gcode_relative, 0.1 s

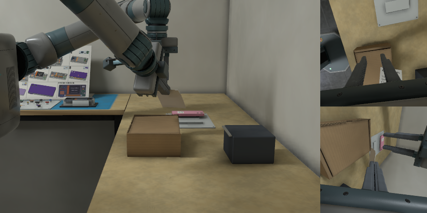R 589 2 175, 25 83 -49, 14 47 87, 0. L 561 144 152, 0 0 -100, 100 2 0, 40. Base. Camera 619 -1018 335, -4 98 -20, 100 4 0

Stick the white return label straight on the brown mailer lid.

T1 G91 G1 X-4.2 Y2.4 Z-1.7 A-0.3 B0.3 C2.7 S0.0
T2 G91 G1 X0.0 Y0.4 Z0.1
